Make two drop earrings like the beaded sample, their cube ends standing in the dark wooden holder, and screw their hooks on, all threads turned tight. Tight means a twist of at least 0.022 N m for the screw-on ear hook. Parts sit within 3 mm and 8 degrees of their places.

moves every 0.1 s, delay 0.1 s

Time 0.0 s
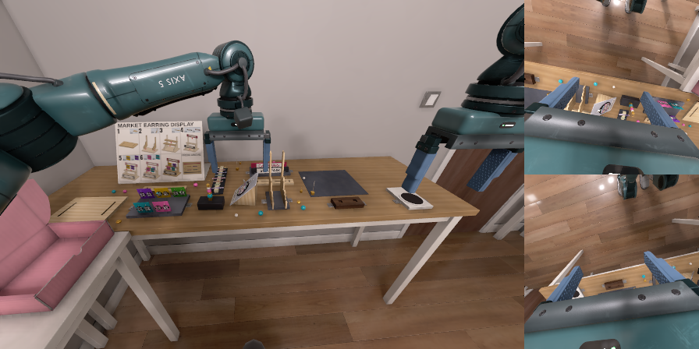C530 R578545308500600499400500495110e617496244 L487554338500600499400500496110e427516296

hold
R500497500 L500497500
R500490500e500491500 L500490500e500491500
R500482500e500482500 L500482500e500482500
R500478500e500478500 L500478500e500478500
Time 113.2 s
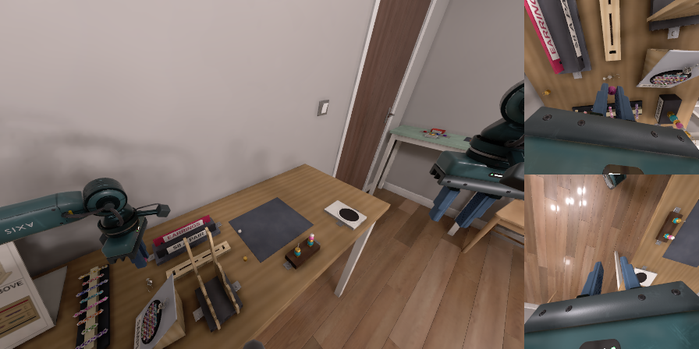C531 R590561308500600500409500541031e630540256 L423608322500600500525500403014e371545266

B496505474
B498502488
hold
hold
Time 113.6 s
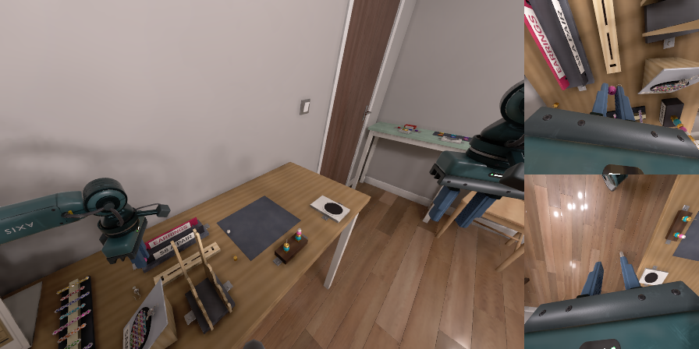C531 R589561311500600500408500538031e630540258 L422608321500600500527500404014e371545265

hold
hold
L501495501
L503489503
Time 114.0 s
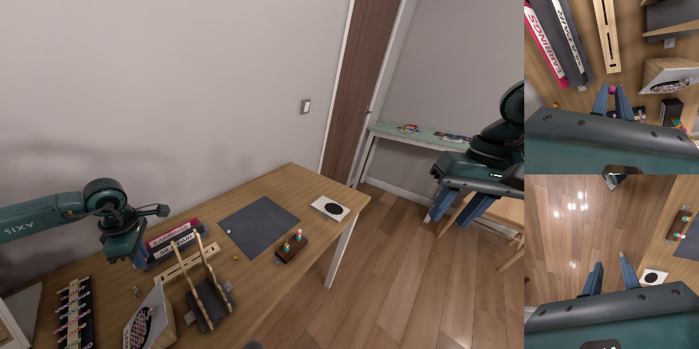C531 R589561311500600500408500538031e630540258 L422608321500600500527500404014e371545265

L510483509
L517479516
L526478525
L533480530
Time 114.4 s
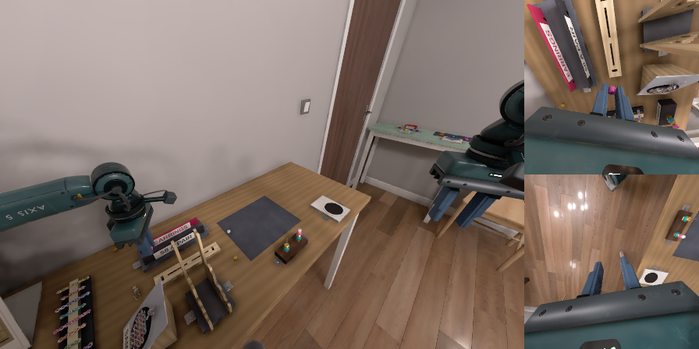C531 R589561311500600500408500538031e630540258 L427600326500600500527500404014e374543270

L537484532
L539486531
L542488528
L544491525
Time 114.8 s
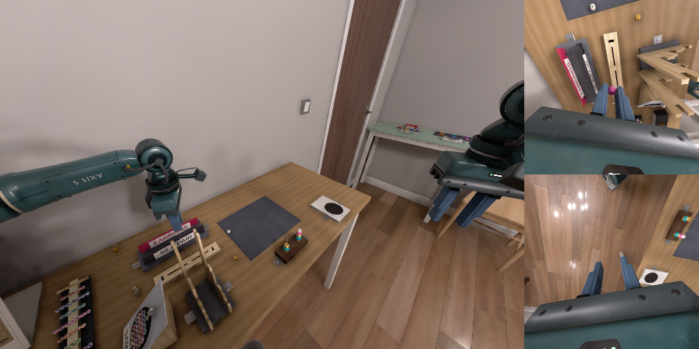C531 R589561311500600500408500538031e630540258 L444593339500600499527499404014e386541286

L546494522e539492529
L548497518e539494525
L550500514
L551503510
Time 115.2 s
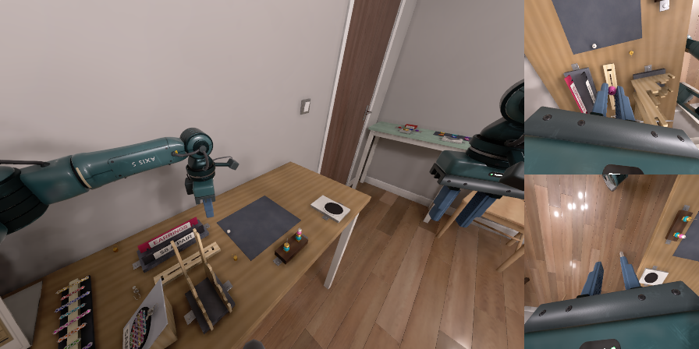C531 R589561311500600500408500538031e630540258 L462591347499600499527500404014e404538300

L550506506
L550508502
L551510499
L550512496
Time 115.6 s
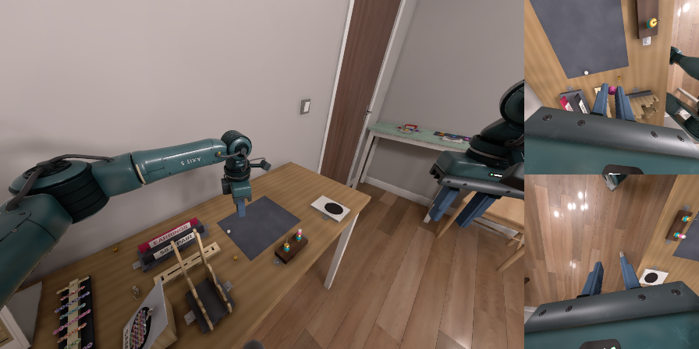C531 R589561311500600500408500538031e630540258 L487594350499600499527500404014e422540307

L549514493
L547515491
L543516490
L539516489
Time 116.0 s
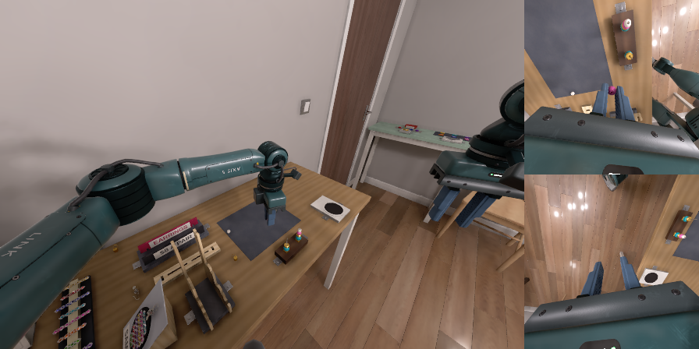C531 R589561311500600500408500538031e630540258 L508600346499600500527500404014e441543310

L530515491
L521515493
L511512497
L505509499
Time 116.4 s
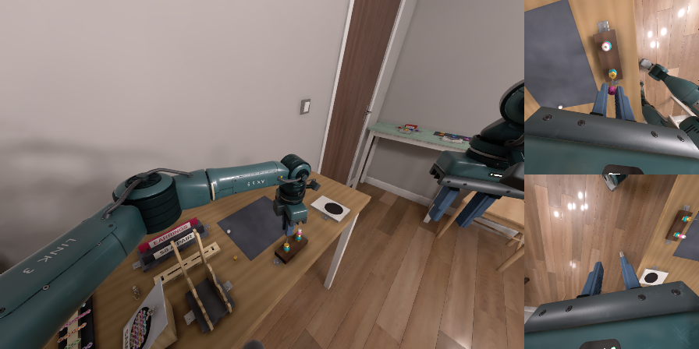C531 R589561311500600500408500538031e630540258 L520607343499600500527500404014e452546309

L501505500
hold
hold
hold
L500501500
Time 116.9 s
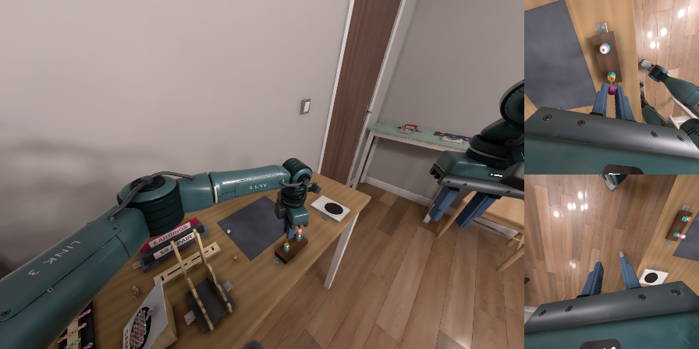C531 R589561311500600500408500538031e630540258 L521608343500600500527500404014e454547308

L500502500
L499504500
L499505500
L499505500
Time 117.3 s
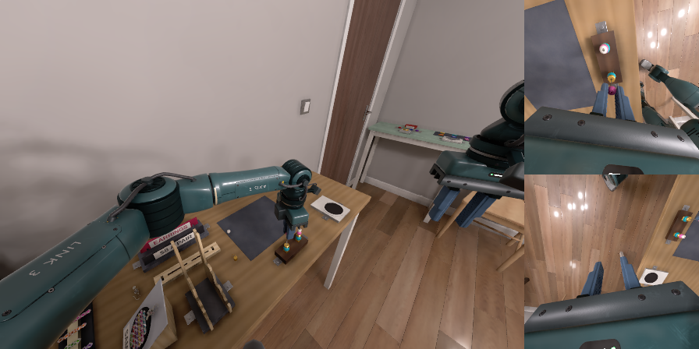C531 R589561311500600500408500538031e630540258 L520610343500600500527500404014e454548308

L499505500
L500506500
L500506500
L500505500
